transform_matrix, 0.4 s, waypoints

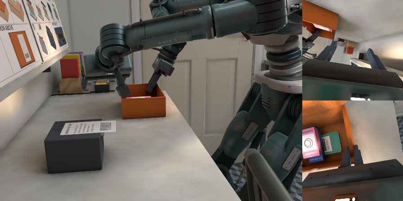R 424 -110 47, 50 -4 -87, -7 -100 1, 9. L 602 179 136, 15 -81 -57, 99 17 1, 85. Base. Camera 612 1005 302, -17 -95 -26, -98 18 -3
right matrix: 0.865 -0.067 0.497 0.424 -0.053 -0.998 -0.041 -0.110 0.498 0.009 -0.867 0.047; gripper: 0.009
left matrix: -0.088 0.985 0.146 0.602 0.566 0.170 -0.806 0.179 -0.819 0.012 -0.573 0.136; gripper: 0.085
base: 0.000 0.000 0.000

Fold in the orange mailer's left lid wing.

right matrix: 0.866 -0.062 0.497 0.423 -0.050 -0.998 -0.038 -0.111 0.498 0.009 -0.867 0.048; gripper: 0.000
left matrix: -0.101 0.983 0.152 0.584 0.566 0.182 -0.804 0.138 -0.818 0.004 -0.575 0.114
